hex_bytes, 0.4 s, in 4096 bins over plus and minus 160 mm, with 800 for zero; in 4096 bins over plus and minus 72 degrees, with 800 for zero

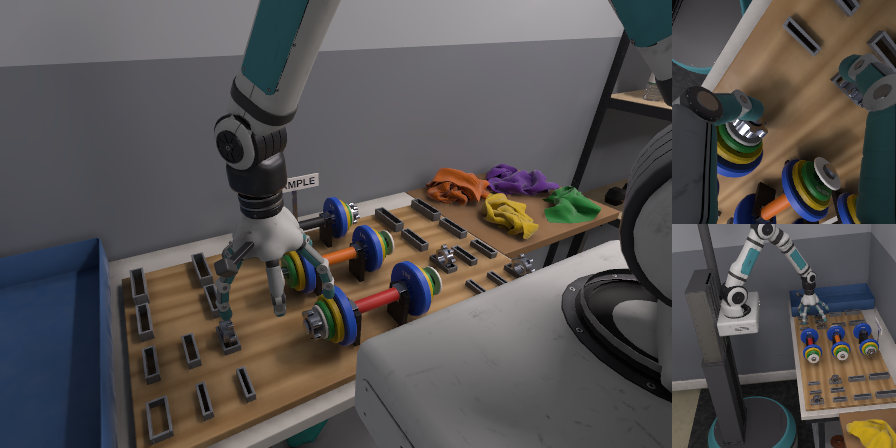R -91 400 481, 5 100 3, -25 -2 97, 158, tips 0 -42 144, 78 -25 146, 69 95 129, -69 94 129, -78 -26 146. Base. Camera 561, 1 50 87, 100 -1 0

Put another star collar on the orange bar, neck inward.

94C8DB8077F28E34C0000800800800800800800800800800800800800800800800800800800
